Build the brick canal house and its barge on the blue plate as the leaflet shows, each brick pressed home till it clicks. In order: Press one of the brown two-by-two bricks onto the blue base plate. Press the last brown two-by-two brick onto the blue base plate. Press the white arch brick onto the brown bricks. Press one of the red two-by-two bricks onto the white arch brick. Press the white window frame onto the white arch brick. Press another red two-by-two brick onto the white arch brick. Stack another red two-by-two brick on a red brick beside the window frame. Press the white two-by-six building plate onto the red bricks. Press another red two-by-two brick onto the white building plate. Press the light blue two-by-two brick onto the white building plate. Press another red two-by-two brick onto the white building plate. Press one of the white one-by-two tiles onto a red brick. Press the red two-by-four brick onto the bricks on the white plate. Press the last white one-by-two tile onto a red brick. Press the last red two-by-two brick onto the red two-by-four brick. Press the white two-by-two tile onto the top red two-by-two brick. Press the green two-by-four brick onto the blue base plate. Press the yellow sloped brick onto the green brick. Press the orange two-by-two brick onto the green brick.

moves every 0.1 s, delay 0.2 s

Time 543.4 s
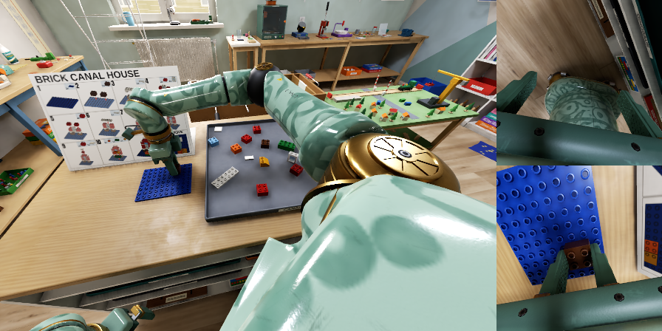C546 R438603342500600500479500598030e510538352 L429643242500600500553500585110e471615190 E442546

R500502501
R499505500
R500508499
R500511499
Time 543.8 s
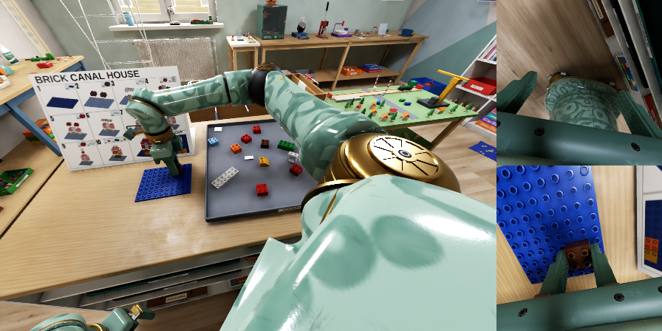C546 R438603342500600500479500598030e510538352 L429643242500600501553500585110e471615190 E442546

R500514499
hold
hold
R500510500
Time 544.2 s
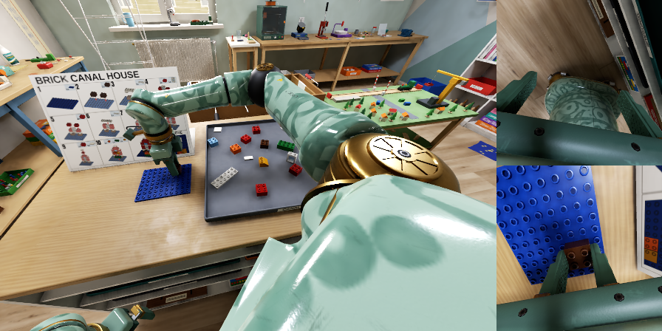C546 R438604342499600500479500598030e510538353 L429643242500600501553500585110e470616190 E442546

R500507499
R500506499
hold
hold
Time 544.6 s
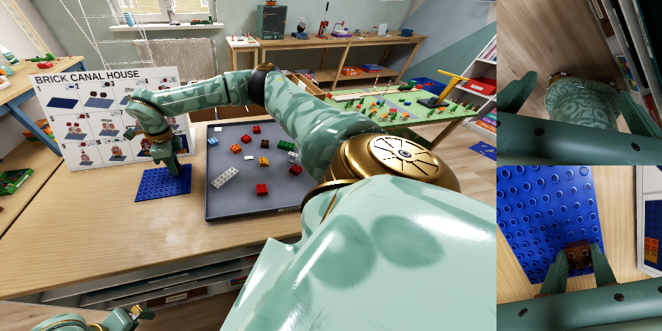C546 R438603342500600500479500598030e510538352 L429643242500600500553500585110e471616190 E442546

R500502499
R501498498
R499496498
R496494500
hold
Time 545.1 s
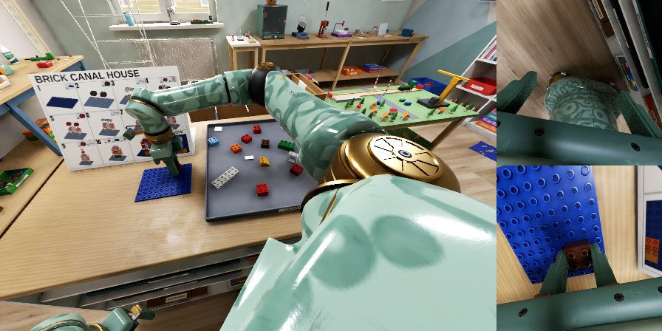C546 R439603342500600499479501598030e510537352 L429643242500600500553500585110e472615189 E442546

hold
hold
hold
hold
R500501500
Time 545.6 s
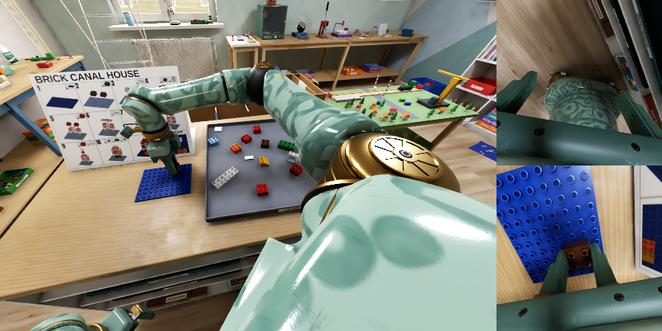C546 R437602342500600499479500598030e509537352 L429643242500600500553500585110e471615190 E442546

R500502501
R500504501
R500505500
hold
hold
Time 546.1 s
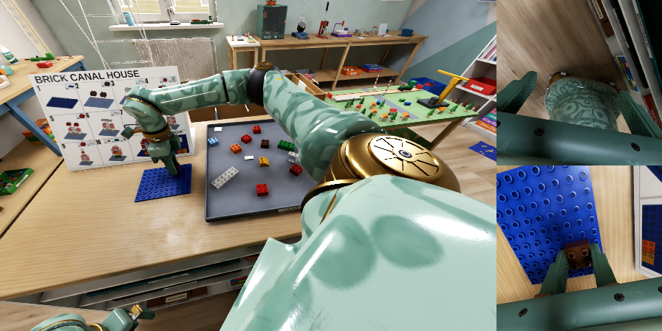C546 R437603342500600499479501598030e509538352 L429643242500600500553500585110e471615189 E442546

R501501500
R501500500
R502500500
R503501500
R502501500
R500502501
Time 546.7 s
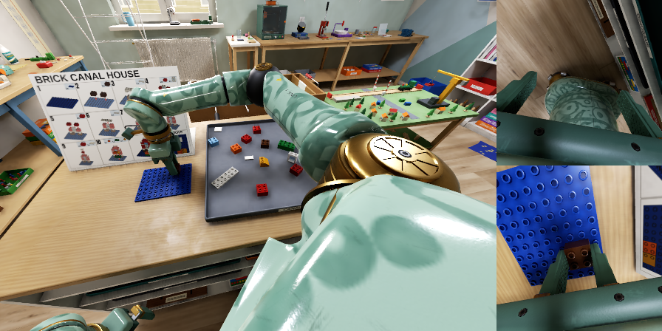C546 R438603342500600500479500598030e510538352 L429643242500600500553500585110e471615189 E442546

R499503500
R500506500
R501508499
R501509499
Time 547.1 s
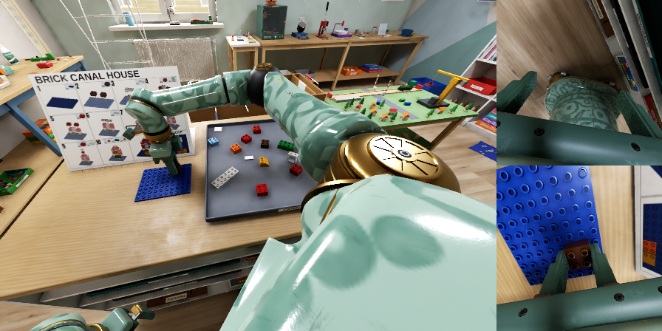C546 R438604343500600500479500598030e509538352 L429643242500600501553500585110e471615190 E442546

R501507499500500500500
hold
R501504499
R501502499
hold
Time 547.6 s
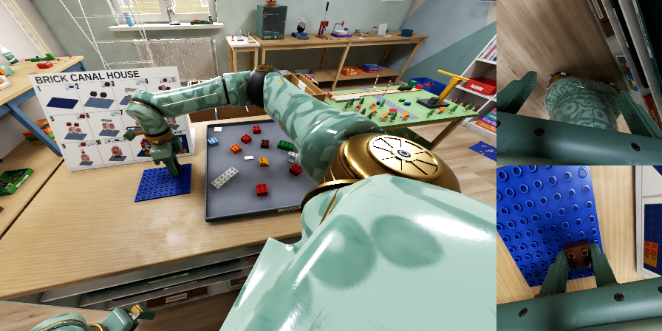C546 R438604343500600500479500598030e510538352 L429643242500600500553500585110e471616189 E442546

hold
R500501499500500500513
R500499500
R501485500
R505470501500501500500
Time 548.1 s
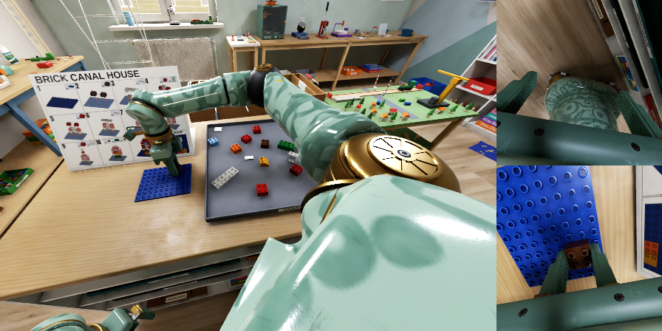C546 R438604342500600500479500598043e510538352 L429643242500600500553500585110e471615189 E442546

R524469509500503500500
R545478519500504500506
R557486526500506500500
R559489526500508500500
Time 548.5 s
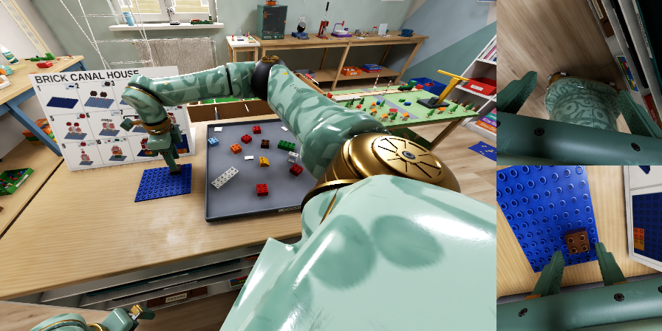C546 R444594345500600500482500598049e520533355 L429643242500600501553500585110e472615190 E442546

R560492526499509499500
R560494526499509499500
R559496526500508499500
R559497526500508499500
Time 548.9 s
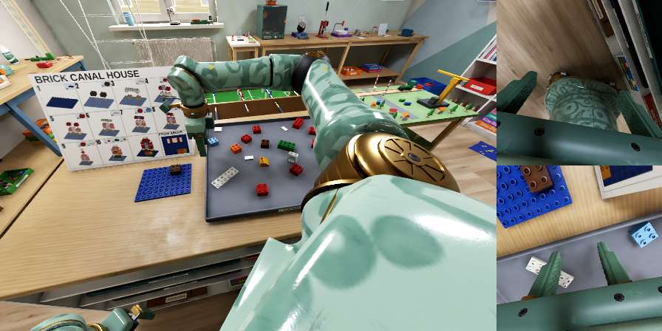C546 R469590357499600500493500600049e545533355 L429643242500600500553500585110e471615189 E442546

R559500525500508499500
R559504525500509499500
R559510526500509499500
R555515525500508499500
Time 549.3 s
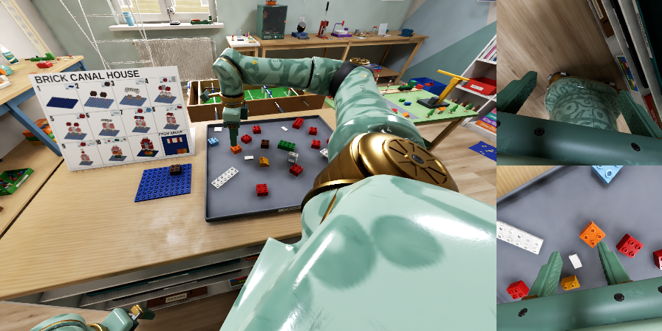C546 R493589368499600500505500600049e567537349 L429643242500600500553500585110e471615189 E442546

R542522519500506499500
R500499500500500500500
hold
hold
